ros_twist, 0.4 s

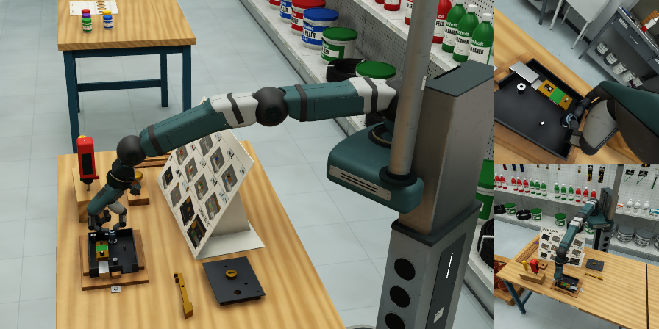R 493 609 46, -15 -17 -97, 61 76 -23, 3, tips 17 32 108, 19 56 108, 6 45 63. Base. Camera -753 1470 1080, 59 -65 -48, -73 -69 3

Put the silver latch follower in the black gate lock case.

twist: {linear: {x: 0.001, y: -0.002, z: -0.015}, angular: {x: 0.00, y: 0.00, z: 0.00}}
gripper: {position: 0.000}
thumb: {thumb_x: 0.000, thumb_y: 0.000, thumb_z: 0.000}
index: {index_x: 0.000, index_y: 0.000, index_z: 0.000}
middle: {middle_x: 0.000, middle_y: 0.000, middle_z: 0.000}
cmd_vel: {linear: {x: 0.000, y: 0.000}, angular: {z: 0.000}}
